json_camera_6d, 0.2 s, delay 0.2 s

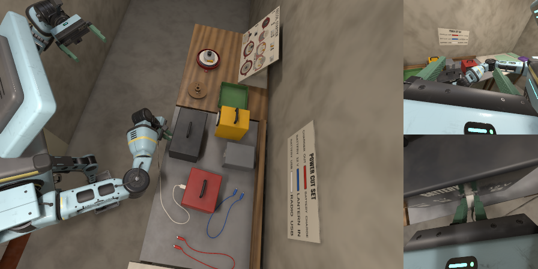R -169 13 1127, 48 43 76, -21 90 -38, 17. L -395 -304 751, 74 67 -9, -66 69 -29, 110. Base. Camera 1912, 11 -37 -92
{"right": {"position": [-0.169, 0.013, 1.127], "rotation": [0.850, -0.022, -0.526, -0.211, 0.901, -0.380], "gripper": 0.017}, "left": {"position": [-0.395, -0.304, 0.751], "rotation": [0.134, -0.279, -0.951, -0.660, 0.691, -0.295], "gripper": 0.110}, "base": [0.000, 0.000, 0.000]}

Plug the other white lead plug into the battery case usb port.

{"right": {"position": [-0.171, 0.012, 1.127], "rotation": [0.850, -0.023, -0.526, -0.212, 0.899, -0.382], "gripper": 0.030}, "left": {"position": [-0.396, -0.304, 0.751], "rotation": [0.134, -0.279, -0.951, -0.660, 0.691, -0.295], "gripper": 0.110}, "base": [0.000, 0.000, 0.000]}
